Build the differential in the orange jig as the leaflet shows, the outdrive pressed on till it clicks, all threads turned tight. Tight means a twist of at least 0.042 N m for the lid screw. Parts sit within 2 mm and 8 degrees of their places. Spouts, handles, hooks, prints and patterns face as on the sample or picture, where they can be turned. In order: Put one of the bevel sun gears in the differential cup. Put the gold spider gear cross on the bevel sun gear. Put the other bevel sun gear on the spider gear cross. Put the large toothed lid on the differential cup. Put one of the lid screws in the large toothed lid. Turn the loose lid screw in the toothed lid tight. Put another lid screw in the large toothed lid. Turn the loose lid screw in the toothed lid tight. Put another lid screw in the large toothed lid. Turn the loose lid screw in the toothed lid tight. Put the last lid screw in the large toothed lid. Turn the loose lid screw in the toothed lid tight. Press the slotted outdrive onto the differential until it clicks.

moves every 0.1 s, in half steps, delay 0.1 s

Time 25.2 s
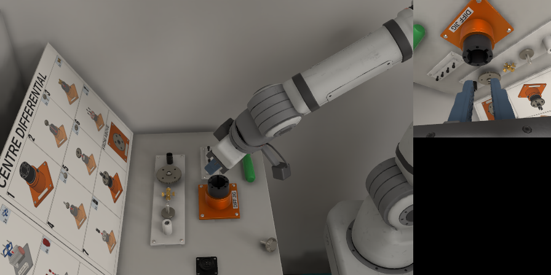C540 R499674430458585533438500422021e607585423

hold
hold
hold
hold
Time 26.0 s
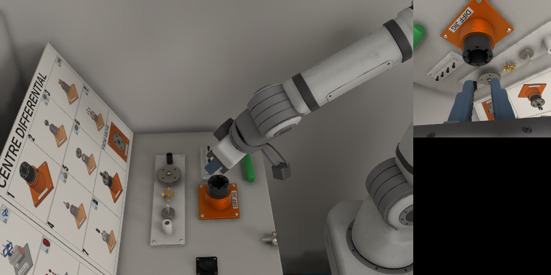C540 R499674430458585533438500422021e607585423

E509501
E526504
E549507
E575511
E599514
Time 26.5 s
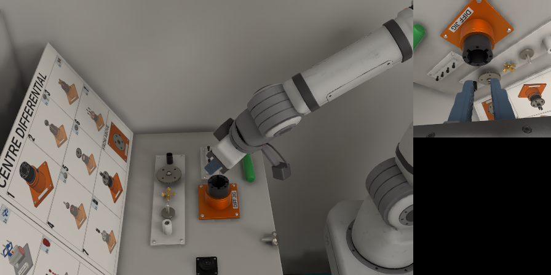C540 R499674430458585533438500422021e607585423

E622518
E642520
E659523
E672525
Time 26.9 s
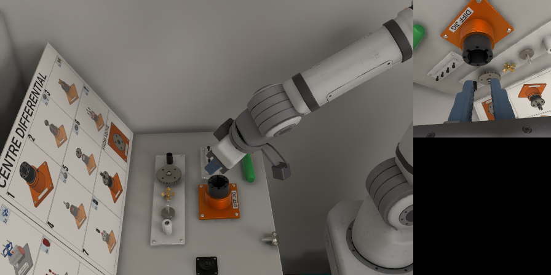C540 R499674430458585533438500422021e607585423

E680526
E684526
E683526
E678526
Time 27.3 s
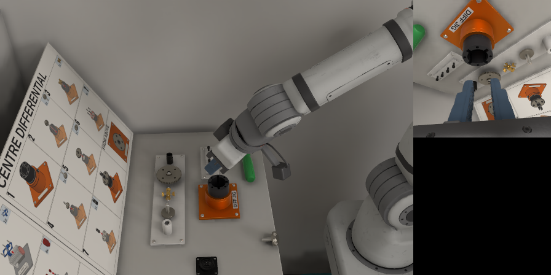C540 R499674430458585533438500422021e607585423

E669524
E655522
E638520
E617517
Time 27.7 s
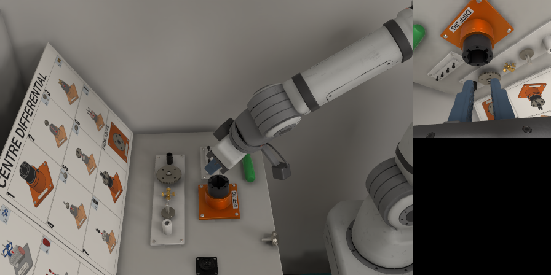C540 R499674430458585533438500422021e607585423

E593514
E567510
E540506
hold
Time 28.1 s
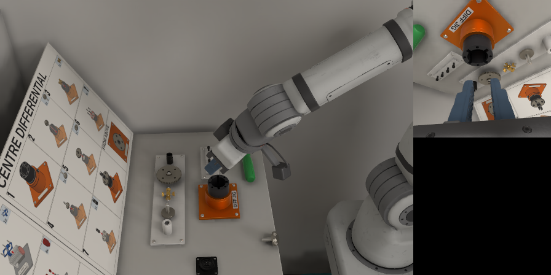C540 R499674430458585533438500422021e607585423

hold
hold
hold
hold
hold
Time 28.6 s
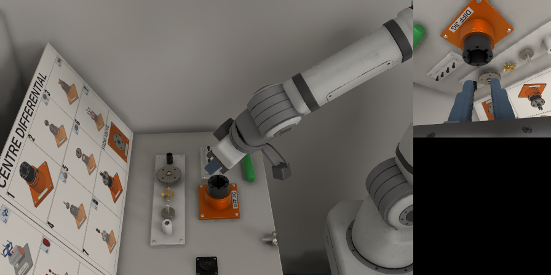C540 R499674430458585533438500422021e607585423

hold
B494500500
B484500500
B472500500
B462500500
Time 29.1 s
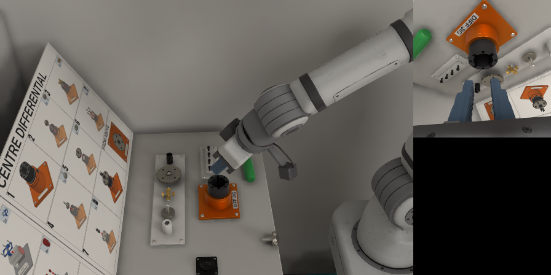C540 R506674430458585533438500422021e614585423

B454500500
B450500500
B450500500
B454500500
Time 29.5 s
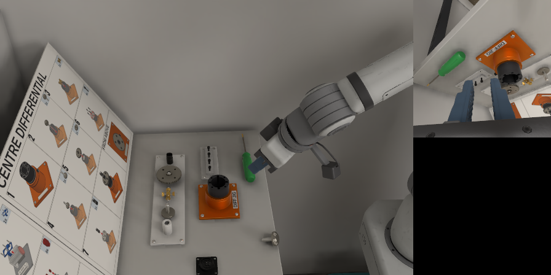C540 R526674430458584533438500422021e634585423

B460500500
B470500500
B482500500
hold
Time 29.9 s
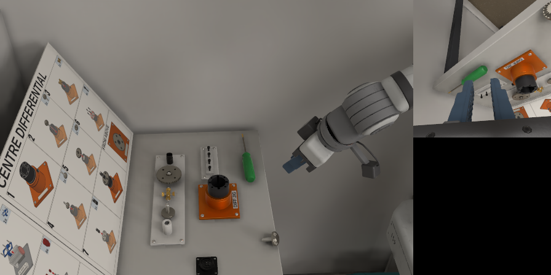C540 R539674430458584533438500422021e647585424

hold
hold
E496499
E483497
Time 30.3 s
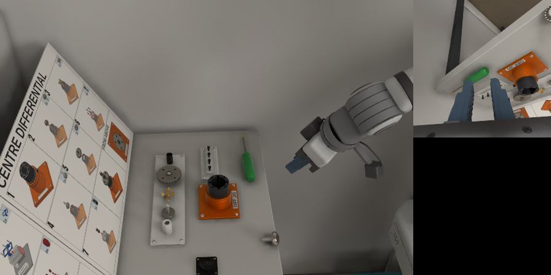C540 R539674430458584533438500422021e647585423

E463493
E437488
E411484
E387479
